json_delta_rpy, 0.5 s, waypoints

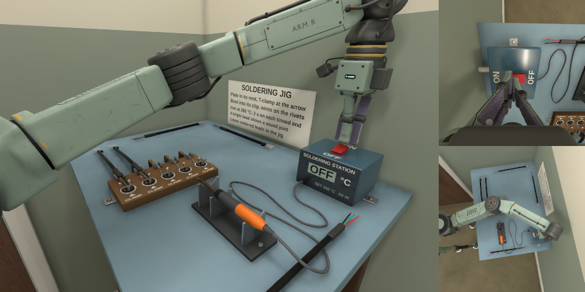R 825 -192 121, -1 0 -100, -100 6 1, 0. Base. Camera 325 -343 283, 62 68 -38, 74 -68 0

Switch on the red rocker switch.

{"arm": {"position": {"x": 0.8, "y": -0.6, "z": -17.7}, "rotation": {"roll": -0.1, "pitch": -0.4, "yaw": -0.7}, "grip": 0.01}, "base": {"forward": 0.1, "left": 0.2, "turn_left": 0.0}}
